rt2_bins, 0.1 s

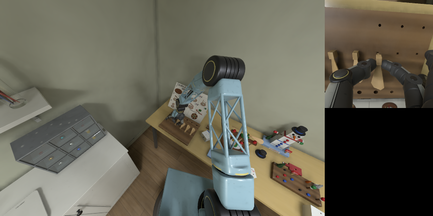R 655 247 869, -1 7 -100, 40 92 6, 7, tips 0 -17 175, 30 104 172, 0 14 178, -30 104 172. Base. Camera 17 224 1758, 66 17 -73, 25 -97 0

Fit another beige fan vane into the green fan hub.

0 128 128 128 128 128 128 255 128 128 128 128 128 128 128 128 128 128 128 128 128 128 128
